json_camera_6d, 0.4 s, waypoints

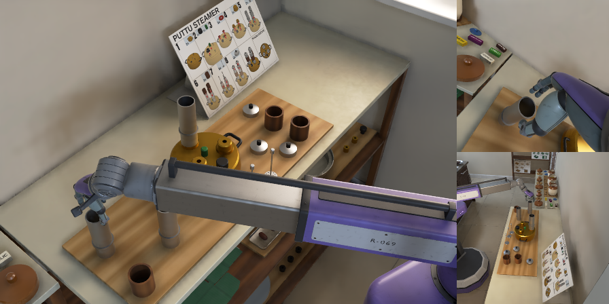R -320 141 1230, 1 71 71, -69 -51 51, 61, tips 15 10 122, 24 85 123, 6 86 123, -8 31 78, -18 32 70. Base. Camera 1148, -1 -70 -71
{"arm": {"position": [-0.320, 0.141, 1.230], "rotation": [-0.724, 0.491, -0.484, -0.689, -0.510, 0.514], "gripper": 0.061, "thumb": [0.015, 0.010, 0.122], "index": [0.024, 0.085, 0.123], "middle": [0.006, 0.086, 0.123], "ring": [-0.008, 0.031, 0.078], "little": [-0.018, 0.032, 0.070]}, "base": [0.000, 0.000, 0.000]}

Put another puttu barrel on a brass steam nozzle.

{"arm": {"position": [-0.321, 0.158, 1.246], "rotation": [-0.724, 0.491, -0.484, -0.689, -0.510, 0.514], "gripper": 0.058, "thumb": [0.015, 0.010, 0.122], "index": [0.024, 0.082, 0.123], "middle": [0.007, 0.084, 0.123], "ring": [-0.008, 0.031, 0.077], "little": [-0.018, 0.033, 0.071]}, "base": [0.000, 0.000, 0.000]}
